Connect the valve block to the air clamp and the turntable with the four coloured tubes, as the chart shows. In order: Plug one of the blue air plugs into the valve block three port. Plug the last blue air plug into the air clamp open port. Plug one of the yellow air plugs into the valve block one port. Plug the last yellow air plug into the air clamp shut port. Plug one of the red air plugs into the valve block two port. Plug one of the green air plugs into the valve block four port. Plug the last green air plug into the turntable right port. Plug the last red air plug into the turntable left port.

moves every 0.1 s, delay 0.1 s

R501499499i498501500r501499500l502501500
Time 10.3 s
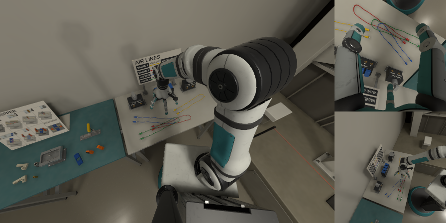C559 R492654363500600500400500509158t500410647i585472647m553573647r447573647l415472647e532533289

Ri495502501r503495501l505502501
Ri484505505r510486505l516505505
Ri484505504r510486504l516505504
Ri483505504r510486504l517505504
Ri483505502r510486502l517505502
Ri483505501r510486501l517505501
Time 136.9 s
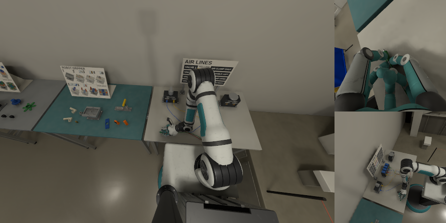C559 R492732338428569506569572494027t500477645i510498644m490486610r513481586l490498644e536587343

R501478499502500500500
R503466501502501500500
R506459504502503500500
R516462514502507500500
R525471525502511500500
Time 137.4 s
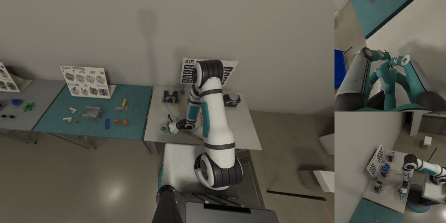C559 R494717340429569511569572494027t500477645i509501644m490486610r513481586l489500644e538574337

R532484533502513500500
R535494536501513500500
R538500535500514500500
R540502532499515499500
R543503527498515499500
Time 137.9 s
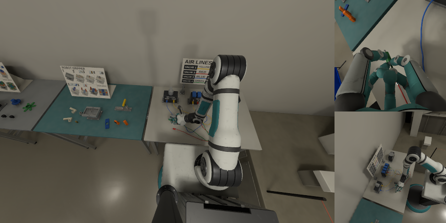C559 R512712358434569529566572478027t500477645i509501644m490486610r513481586l489500644e552566333

R546502523498515500500
R549502518497516500500
R550502515497517500500
R550502511496517500500
R551501509496517500500
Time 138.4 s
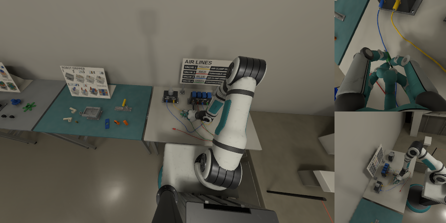C559 R538713370444571543556570456027t500477645i509501644m490486610r513481586l489500644e567568331

R552501507497517500500
R552501506497516501500
R552501504497516501500
R552500503497516500500
R552500502497516500500
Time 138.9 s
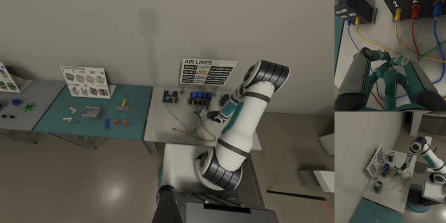C559 R566714374458573553538568437027t500477645i510501644m490486610r513481586l489500644e583568325

R552500502498516500500
R551501500498515500500
R551500500499515500500
R552500500499514500500
R552500500499514500500
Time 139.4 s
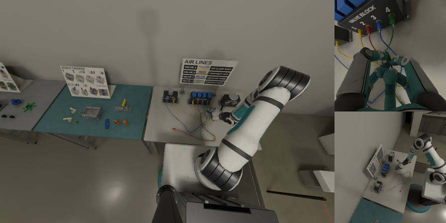C559 R595715375474575561517566426027t500477645i510501644m490486610r513481586l489500644e594569318

R552500500500513500500
R551500500500513499500
R551501501501512498500
R551501502501511498500
R552501502501511498500
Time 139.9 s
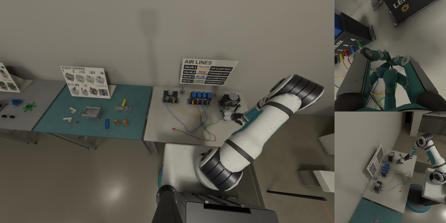C559 R621715376487575565501566424027t500477645i510501644m490486610r513481586l489500644e604572312

R552501502502510498500
R551501504503509497500
R548502507503508497500
R540504513503505496500
R531505518503503495500
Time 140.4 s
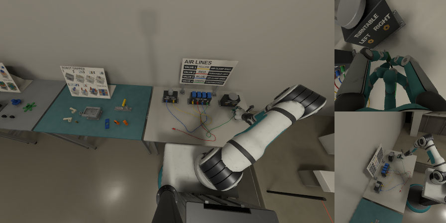C559 R652717379502572569490569428027t500477645i510501644m490486610r513481586l489500644e612580308

R518505521503500496500
R507504519502499497500
R501502511501499498500
R499500503
hold
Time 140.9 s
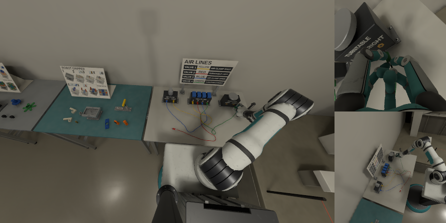C559 R659720388506570571494572430027t500477645i510501644m490486610r513481586l489500644e613589311

hold
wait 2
R498498500
R497498500
hold
hold
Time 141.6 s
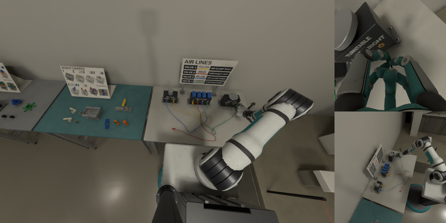C559 R659720388506570571494572431027t500477645i510501644m490486610r513481586l489500644e613588311

hold
R500498504
R500497508501500500500
R499498509
R499499507
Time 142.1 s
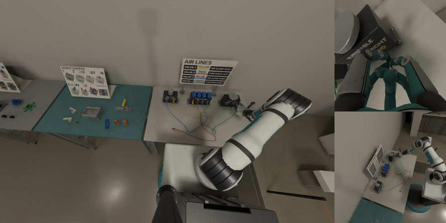C559 R658719390506569572494572431027t500477645i510501644m490486610r513481586l489500644e613589312

R499500504
R498502502
R497504502
R497504502
R499500503502500499500
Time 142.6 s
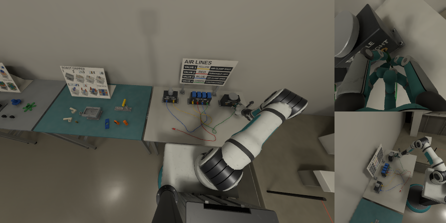C559 R658721393506569572494572431027t500477645i510502644m490486610r513481586l489501644e612591313

R500497503505500499500
R500497503509500499500
R501498504512500499500
R501498505510500499500
R501497506507500499500
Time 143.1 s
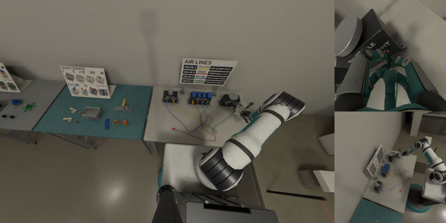C559 R658721394507560580495580441027t500477645i510505643m490486610r513481586l490504643e614595313

R501495508
R501495509
R500496509
R500496509
hold
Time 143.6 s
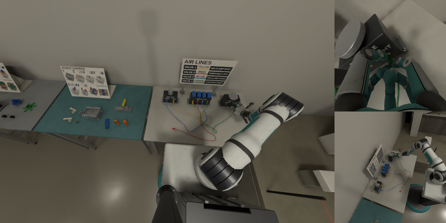C559 R659720396507557582495582444027t500477645i510508642m490486610r513481586l490507641e615596314

hold
hold
R500497508
R499496508
hold
hold
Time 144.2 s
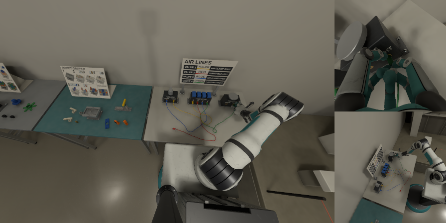C559 R659719397507557582495582444027t500477645i510509642m490486610r513481586l490507641e614596314

hold
R499501500
R499505496
R499505494
R498503493501500500500
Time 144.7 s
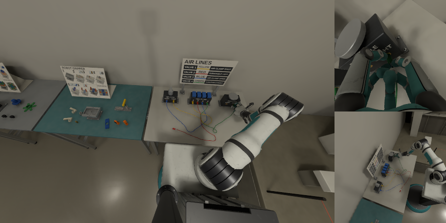C559 R659720396507556582495583444027t500477645i510505643m490486610r513481586l490503643e615596313

R498501494
hold
Ri487502492
Ri487503491
Ri505498500l495498500
Ri507498500l493498500
hold
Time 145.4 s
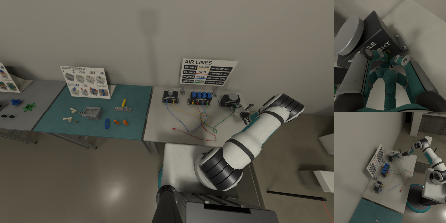C559 R658721394507555583495583445027t500477645i510501644m490486610r513481586l490498643e615597312

Ri506497500l493498500
Ri506495500l492496501
Ri508494502l492496503
Ri506496502l495497503
Ri503498502
